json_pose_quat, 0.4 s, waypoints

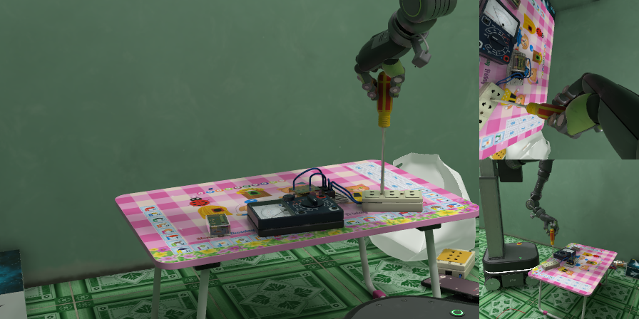R 262 -407 514, -4 -58 -82, 100 0 -4, 17, tips 16 34 113, 25 66 113, 2 68 114, -12 46 59, -24 43 54. Camera -175 918 766, 47 -85 -26, -88 -47 -5
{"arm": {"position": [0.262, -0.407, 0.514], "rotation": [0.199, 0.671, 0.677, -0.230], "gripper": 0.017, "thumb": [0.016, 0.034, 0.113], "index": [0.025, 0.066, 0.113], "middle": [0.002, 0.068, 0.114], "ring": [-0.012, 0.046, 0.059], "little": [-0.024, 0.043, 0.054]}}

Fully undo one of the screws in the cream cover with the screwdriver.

{"arm": {"position": [0.266, -0.409, 0.513], "rotation": [0.198, 0.632, 0.714, -0.229], "gripper": 0.002, "thumb": [0.023, 0.069, 0.094], "index": [0.023, 0.050, 0.108], "middle": [0.005, 0.048, 0.105], "ring": [-0.012, 0.047, 0.059]}}
